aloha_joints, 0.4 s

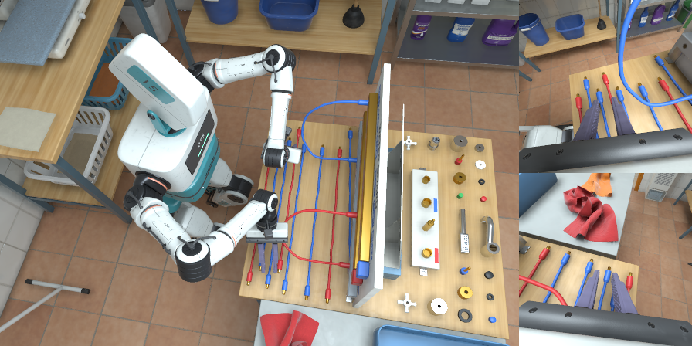R joints 117 29 -125 113 -96 95 -29, 451 -279 854, 19 -59 -78, -96 -28 -2, 28. L joints 117 9 -121 104 -73 98 -6, 389 174 861, 0 61 -79, 100 2 2, 28. Torso joints 250. Base. Camera 607 -512 2159, -20 38 -90, 95 31 -8
[2.043, 0.163, -2.110, 1.818, -1.268, 1.713, -0.110, 0.22, 2.039, 0.505, -2.184, 1.969, -1.668, 1.663, -0.505, 0.22, 0.250, 0.000, 0.000, 0.000]

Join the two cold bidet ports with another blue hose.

[2.001, 0.188, -2.163, 1.811, -1.243, 1.716, -0.024, 0.22, 1.989, 0.453, -2.190, 1.875, -1.614, 1.705, -0.429, 0.22, 0.250, 0.000, 0.000, 0.000]
